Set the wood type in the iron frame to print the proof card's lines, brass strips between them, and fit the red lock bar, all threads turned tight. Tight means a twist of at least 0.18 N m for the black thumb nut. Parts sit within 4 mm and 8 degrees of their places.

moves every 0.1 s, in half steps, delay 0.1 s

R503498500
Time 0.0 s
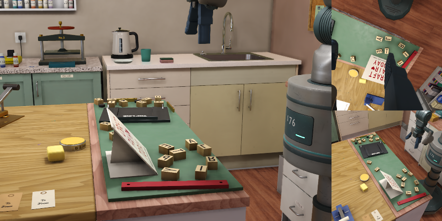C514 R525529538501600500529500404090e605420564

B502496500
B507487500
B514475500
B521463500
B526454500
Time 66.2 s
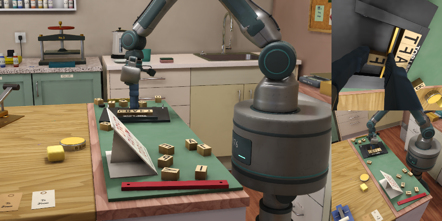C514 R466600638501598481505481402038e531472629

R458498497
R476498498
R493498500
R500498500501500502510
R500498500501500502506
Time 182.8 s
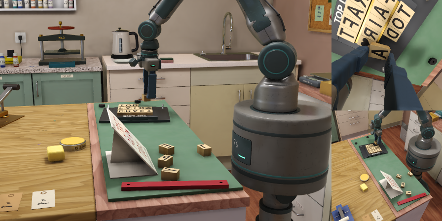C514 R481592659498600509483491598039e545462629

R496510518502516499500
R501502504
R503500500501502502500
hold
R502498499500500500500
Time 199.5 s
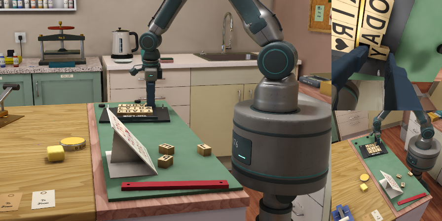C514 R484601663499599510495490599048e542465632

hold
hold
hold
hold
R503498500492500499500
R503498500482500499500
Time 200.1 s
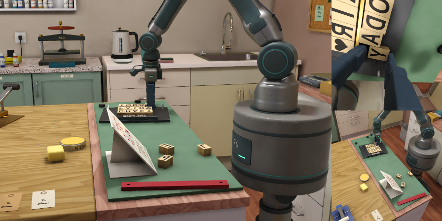C514 R484601663499600510494490599044e542465633

R503498500469500498500
R503496498462500499500
R501496494473500500500
R500496487488500501500
R504496475
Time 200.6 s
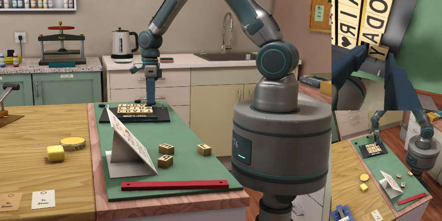C514 R484601662501599485494515599044e541468640

R505498469
R504498475500500500500
R502498486
R504498495
hold
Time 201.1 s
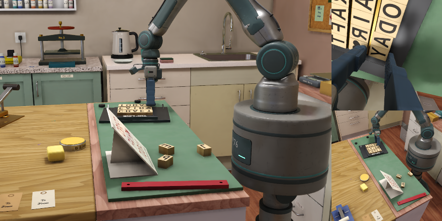C514 R484601657501599485495515599044e541467638

hold
R502496503
R500496507
R486496508
R468496507
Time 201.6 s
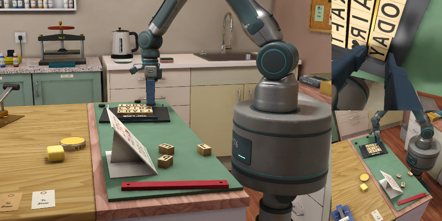C514 R483601658501599484495516599044e540468638

R446496501
R433498497
R434498494
R446496495
R470496493
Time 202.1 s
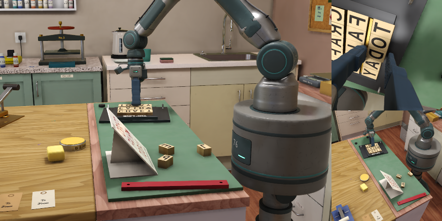C514 R467601658501599485495515599044e532474639

R489496488
R500498487
R503498490
R502498493
hold
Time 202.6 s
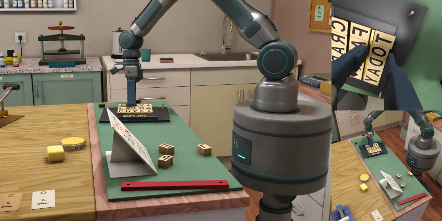C514 R465601656501599485495515599044e531475637

R501498502
R500498507
R497498510
R492498506
R474496502
R460496497
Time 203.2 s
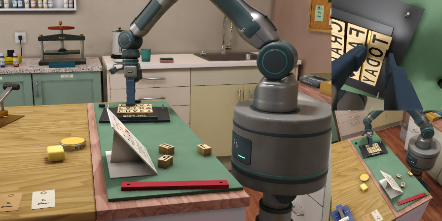C514 R464602658501599485495516599044e529477638

R466498495
R484498495
R497496492
R502496489
R502496489
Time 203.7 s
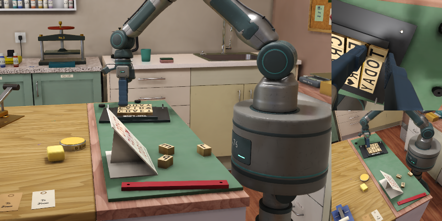C514 R457601656501599485495515599044e527479638

R502496493
hold
hold
R503496500
R502496503
R502490503
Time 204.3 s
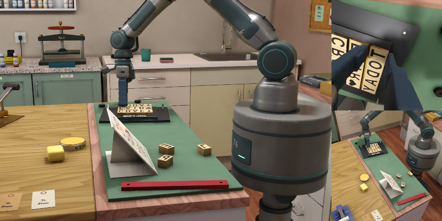C514 R457601656501599485495515599044e527479638

R503482500
R506468491500496500500
R509462478500490500491
R517472452501478502500
R526486424503464500500
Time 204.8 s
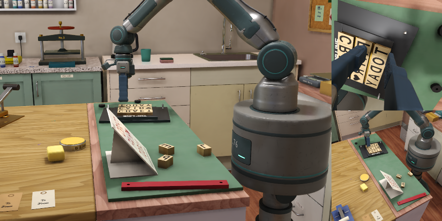C514 R458595653502599485489515598038e530474634

R535494397506450501500
R539496381506442501500
R543496373504438502500
R543496373504436502500
R543498373502438503500
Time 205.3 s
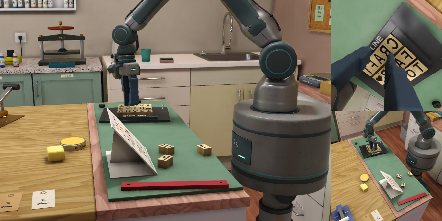C514 R467594624506599491443511582035e535466617

R543498373502438503500
R543498373502438503500
R543498373501438504500
R542496372499438506500
R542496372499438506500
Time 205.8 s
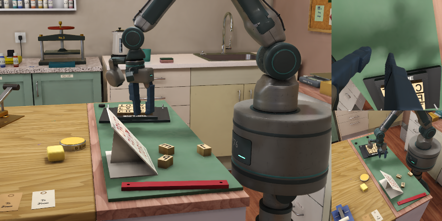C514 R478594591505600498407506537035e542462600

R543498373499438506500
R543498373499438506500
R543498373498436504500
R540498373498436504500
R540498373496438505500
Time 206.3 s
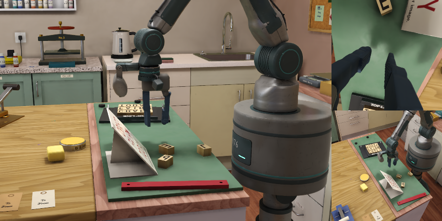C514 R490594557501600501402501479035e549461584

R540498373495438504500
R541498375495438504500
R541498375495438504500
R541496375492438503500
R540496373492438503500
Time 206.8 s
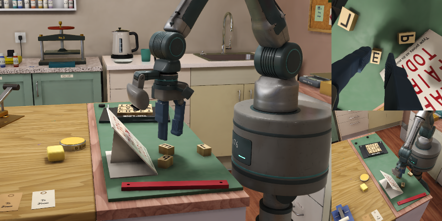C514 R501594523496600498430496428035e554464569

R539496374494438502500
R541500375493438500500
R540504376493438500500
R537510383493440500500
R530516400493450500500
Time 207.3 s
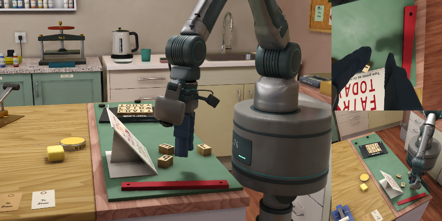C514 R512595490498600492481492402035e557472554

R524522425494462499500
R514516455494478499500
R506510481496490498500
hold
hold
